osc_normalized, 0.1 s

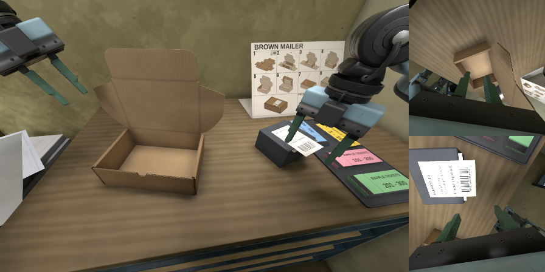R 471 -242 121, -4 10 -99, -78 -63 -3, 76. L 545 282 219, -1 -40 -91, 75 -60 26, 32. Base. Head -1 40. Camera 236 -1 354, 77 -1 -64, -2 -100 0

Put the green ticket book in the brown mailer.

[-0.006, -0.166, -0.003, 0.009, 0.012, -0.084, -0.38, 0.068, -0.002, 0.047, -0.092, 0.120, 0.132, 0.43, 0.000, 0.000, 0.000, 0.000, 0.000]
